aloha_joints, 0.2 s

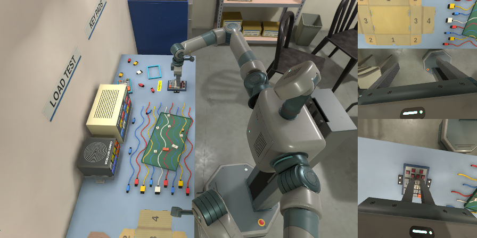R joints 62 92 -68 110 -92 83 27, 423 -592 40, 1 0 -100, 15 99 0, 20. L joints 115 65 -85 125 -65 106 -115, 430 335 273, 0 0 -100, 0 -100 0, 128. Torso joints 697. Base. Camera 512 476 1119, -5 -58 -81, -100 10 -1
[2.004, 1.126, -1.478, 2.181, -1.128, 1.849, -2.013, 1.00, 1.086, 1.601, -1.195, 1.925, -1.600, 1.456, 0.480, 0.16, 0.697, 0.000, 0.000, 0.000]

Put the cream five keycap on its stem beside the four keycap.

[2.004, 1.126, -1.478, 2.181, -1.128, 1.850, -2.013, 1.00, 1.091, 1.599, -1.189, 1.921, -1.596, 1.467, 0.477, 0.00, 0.697, 0.000, 0.000, 0.000]
